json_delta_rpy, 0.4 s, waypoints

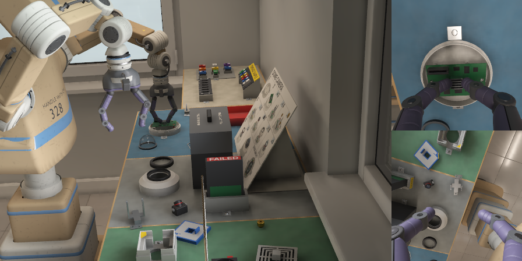R 326 -234 1048, 0 0 -100, -97 -25 0, 64, tips 0 -40 146, 0 40 147. L 370 443 806, 0 0 -100, 100 0 0, 12, tips 0 15 146, 0 -14 146. Base. Camera 529 -1529 1526, -2 93 -36, 100 0 -6

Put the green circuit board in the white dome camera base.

{"right": {"position": {"x": 0.1, "y": 0.2, "z": 0.1}, "grip": 0.51, "thumb": {"thumb_x": 0.0, "thumb_y": -0.3, "thumb_z": -0.8}, "index": {"index_x": 0.0, "index_y": 0.4, "index_z": 0.0}}, "left": {"position": {"x": 0.5, "y": -0.5, "z": -8.9}, "grip": 0.00, "thumb": {"thumb_x": 0.0, "thumb_y": -13.2, "thumb_z": -5.4}, "index": {"index_x": 0.0, "index_y": 18.2, "index_z": -8.0}}}
